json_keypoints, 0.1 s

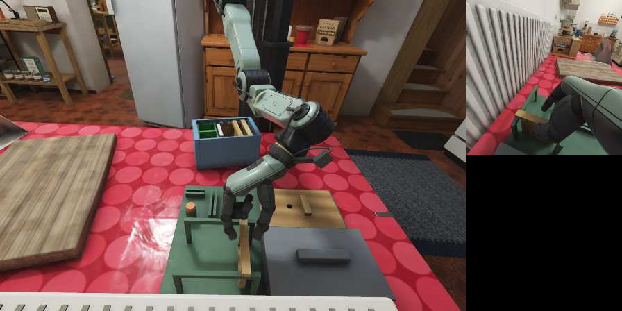R 428 701 144, 24 41 -88, 87 -50 0, 17, tips 19 31 149, 21 81 150, 8 52 90, -14 48 80. Base. Camera 600 904 539, -43 -67 -60, -86 50 5
{"arm": {"points": [400.1, 652.3, 249.8, 412.4, 710.2, 143.7, 444.3, 691.8, 143.8], "thumb": [19.2, 31.0, 148.6], "index": [20.6, 81.3, 150.2], "middle": [8.1, 52.4, 89.6], "ring": [-13.8, 47.9, 79.5]}, "base": [0.0, 0.0, 0.000]}

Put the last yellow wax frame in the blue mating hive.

{"arm": {"points": [401.8, 654.1, 235.9, 413.9, 712.1, 129.9, 446.0, 693.6, 130.0], "thumb": [19.4, 31.2, 148.7], "index": [20.5, 81.0, 150.2], "middle": [8.2, 52.2, 89.2], "ring": [-13.8, 48.6, 79.5]}}
